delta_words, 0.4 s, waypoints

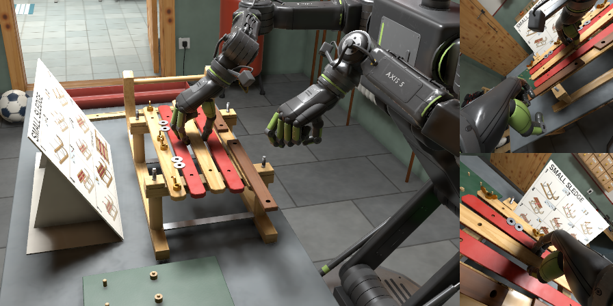R -60 547 1034, 0 100 1, -95 0 -30, 25, tips 15 25 124, 24 65 125, 6 65 125, -10 43 56, -22 42 51. L 145 490 894, 0 100 0, 97 0 26, 21, tips 17 -22 106, 17 -72 108, 6 -44 74, -10 -40 66, -21 -40 59. Base. Camera 703, 2 49 87, 100 -4 0

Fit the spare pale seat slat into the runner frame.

R right 0 tipaway 0 open 8t500496500i500504500m500504500r500499500l501500500 L right 0 open 1t500501501i500500500m500500500r500500500l500500500 B500500500
